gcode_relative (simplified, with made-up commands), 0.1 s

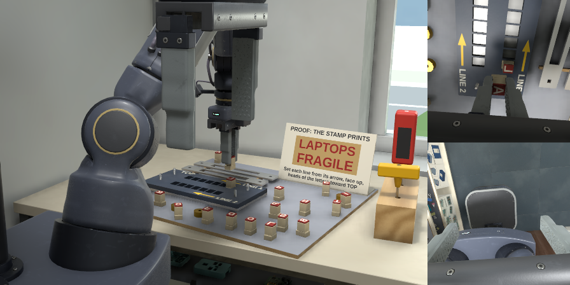R 364 -98 337, 0 0 -100, 0 -100 0, 110. L 78 590 101, 0 0 -100, 14 99 0, 16. Base. Camera 553 -505 427, -41 88 -24, 90 43 1

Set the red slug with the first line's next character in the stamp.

T2 G91 G1 X-3.2 Y2.4 Z-11.3 A0.0 B0.0 C0.0 S6.9
